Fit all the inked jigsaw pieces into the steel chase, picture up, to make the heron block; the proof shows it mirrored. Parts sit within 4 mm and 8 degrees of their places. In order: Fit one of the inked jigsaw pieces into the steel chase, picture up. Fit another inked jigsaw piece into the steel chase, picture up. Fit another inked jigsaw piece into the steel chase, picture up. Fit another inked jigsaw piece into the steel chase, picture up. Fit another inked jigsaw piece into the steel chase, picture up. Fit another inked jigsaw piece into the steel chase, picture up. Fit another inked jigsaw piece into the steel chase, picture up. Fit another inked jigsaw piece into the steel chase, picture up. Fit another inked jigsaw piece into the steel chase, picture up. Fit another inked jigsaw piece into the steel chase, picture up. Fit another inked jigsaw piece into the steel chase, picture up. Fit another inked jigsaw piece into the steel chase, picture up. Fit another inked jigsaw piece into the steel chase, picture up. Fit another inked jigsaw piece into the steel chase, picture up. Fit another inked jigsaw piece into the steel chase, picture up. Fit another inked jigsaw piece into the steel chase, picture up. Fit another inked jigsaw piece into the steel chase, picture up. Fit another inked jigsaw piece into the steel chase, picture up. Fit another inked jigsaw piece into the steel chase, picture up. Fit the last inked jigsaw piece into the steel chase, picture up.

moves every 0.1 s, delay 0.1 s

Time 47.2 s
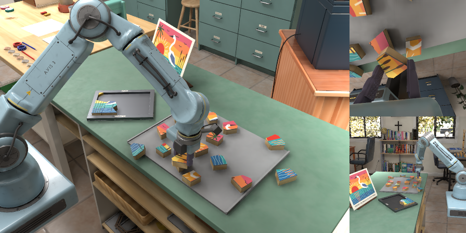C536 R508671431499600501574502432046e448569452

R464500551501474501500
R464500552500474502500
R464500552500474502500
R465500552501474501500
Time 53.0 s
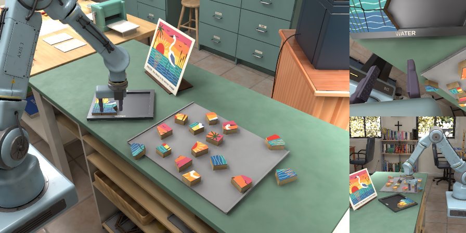C536 R453672490494600500600506506057e409557468

R524500448500535498500
R524500448499535498500e515498487
R524501449498535498500e516500489
R522502451498532498500e517502494
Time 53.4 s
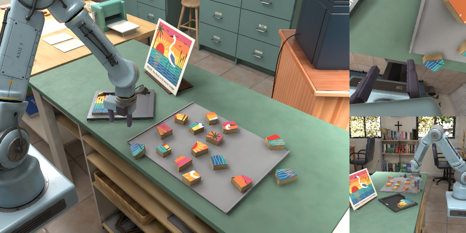C536 R465672464498600501585502447057e416556462

R519504457498528499500
R515507469499522499500
R510511481499513499500
R504511491499506500500
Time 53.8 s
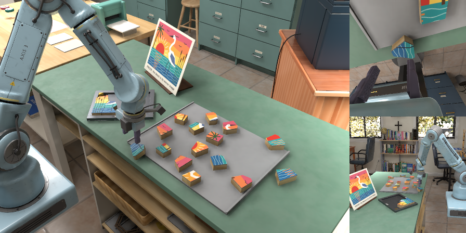C536 R472674450500600500564500423056e424559462

R501509497
R500505500
R500502501
hold
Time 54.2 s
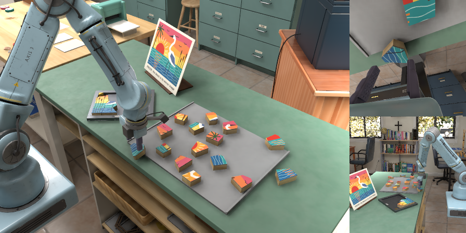C536 R472678449499600499561500421057e426561463

hold
R500503500504499495500
R500504500508498490500
R501503498508498490500
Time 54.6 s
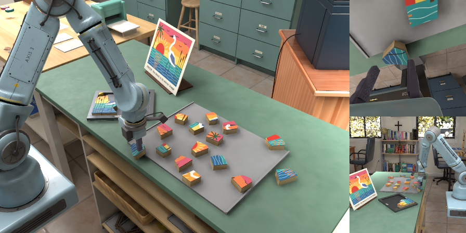C536 R472679449507600505562500422057e427558457

R501502499507498492500
R500502500506498493500
R499503499503499495500
R500504499e507500491
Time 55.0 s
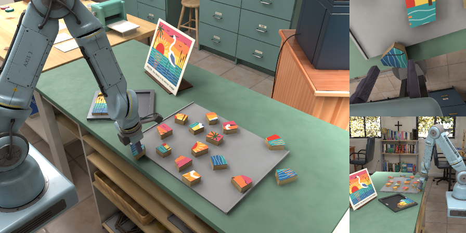C536 R472680449516598513564499423057e432555445

R501507501
R502510501
R502509503
R501506502500500500487
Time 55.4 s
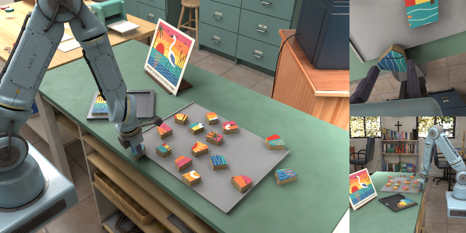C536 R473684449516598513564499423057e436557446

R500503501
hold
hold
R500500500
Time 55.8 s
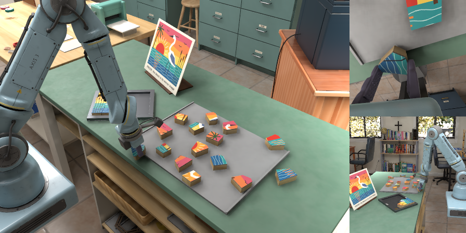C536 R473685449516598513564499423048e436558447

R500496500500500500492
R500491500
R500484500
R500479500
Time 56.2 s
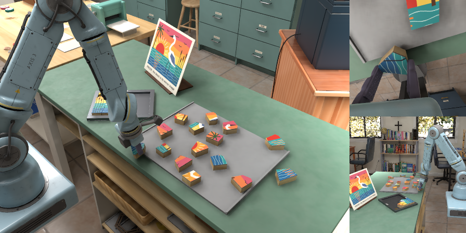C536 R473681449517598513564499423048e433555444

R499479503500498500500
R497482506500494501500
R495487513499486501500
R493490522498477501500
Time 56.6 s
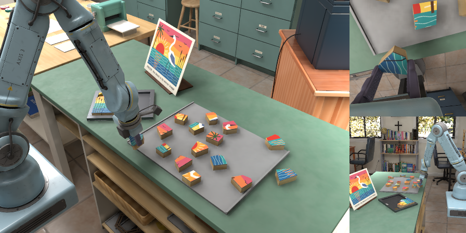C536 R472673452514598515572500431048e424551445

R491495531498470502500
R489499535498466502500
R489500536497464501500
R488500537497463500500
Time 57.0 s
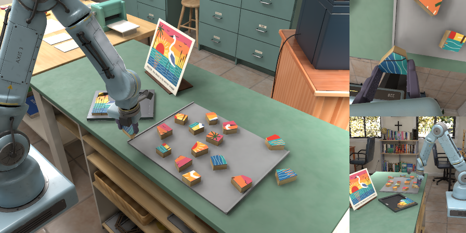C536 R467671467504599515597500474048e421552450

R488500536497463500500
R488500536497463500500
R488500536497464500500
R489500536497464499500
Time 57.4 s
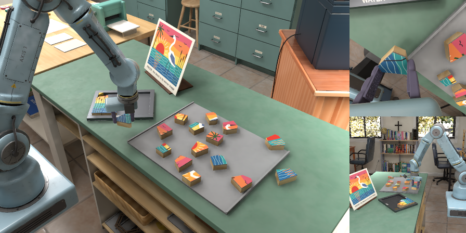C536 R461671485496599510593500537048e419554456

R489500536497464499500
R488500537497464498500
R488500537498464498500
R488500536498464498500
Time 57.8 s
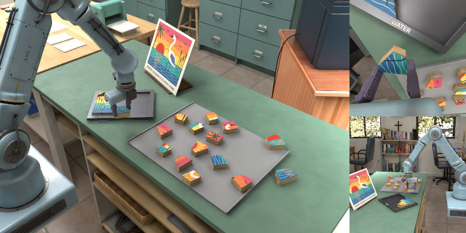C536 R456671499495600504564500577048e418558463

R489500536499464497500
R489500536499464497500
R490502532499468497500
R491505528500472497500
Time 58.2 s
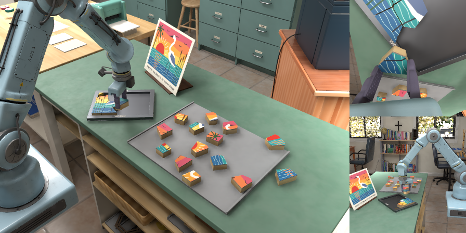C536 R451672516498600500511500599048e416561470

R493508519500481498500
R497510510500490499500
R499509504
R500507501500499500500
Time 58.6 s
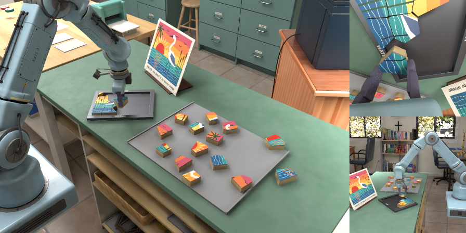C536 R449676520500600500497500600048e417565474

hold
hold
hold
R500502499
R499505499501500501500
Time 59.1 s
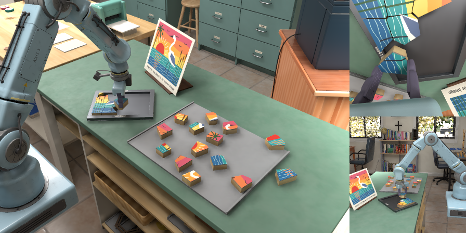C536 R449677520500600500496500600048e417565474

R499509499
R500512499
R498513500
R498512500e505506504
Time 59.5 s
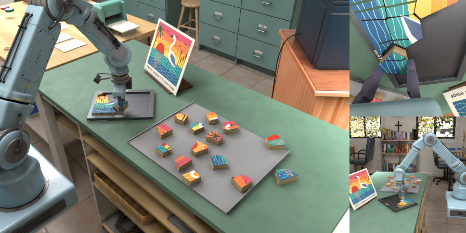C536 R449681520499600501496499600048e419567476

R496509499e503504502
R496506499e500502502
R497503499e499501501
hold
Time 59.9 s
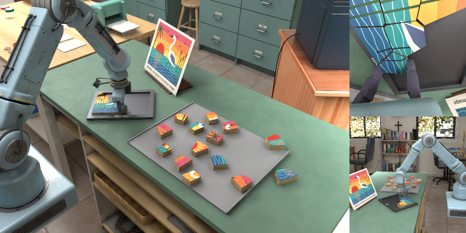C536 R447685519499600501496499600048e420569477

hold
hold
R500501500500500500510
R500501500500500500505
hold
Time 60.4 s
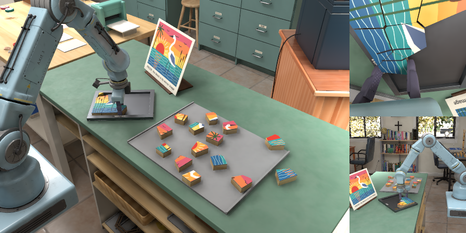C536 R447685519499600501496499600053e420569477

R500500499
R500499500
R500497500
R500493500
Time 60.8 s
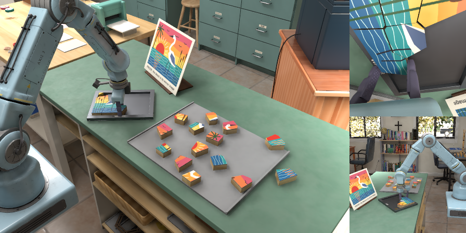C536 R447684519499600501496499600053e420568476

R500488500
R502485500500501500491
R506483499499503500500
R518483496499508500500
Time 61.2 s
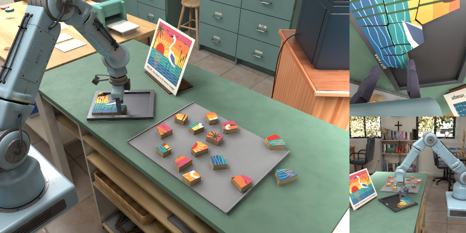C536 R448679519499600501497499600047e418565474

R533484493500515500500
R547489490500522500500
R557492488500526500500
R562496487500528500500
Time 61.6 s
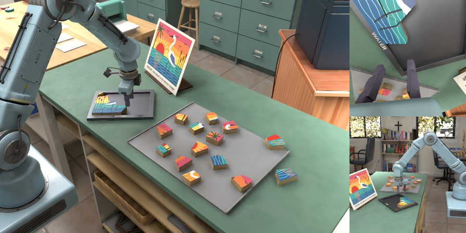C536 R464673516499600500523500597044e424567472

R563498486500528500500
R562500486500528500500
R563500486500529500500
R562500487500528499500
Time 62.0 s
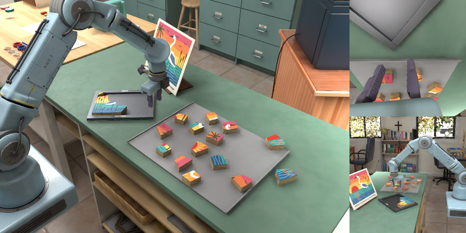C536 R492672510499600500562500578044e438576473

R563500487500528499500
R561500487500528500500
R559501487500527500500
R554501488501524499500
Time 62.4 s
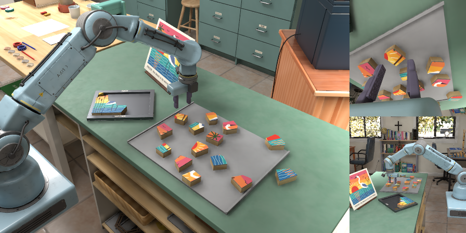C536 R523672504499600500592501540044e453592473

R547503490501521499500
R540505492500518500500
R527508495500512500500
R515510497500506499500
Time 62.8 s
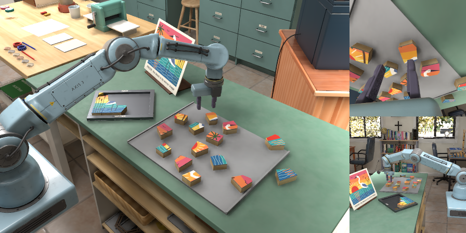C536 R539674501499600500599501515044e466610469

R506509499
R503507500
R500503500501500500500
hold
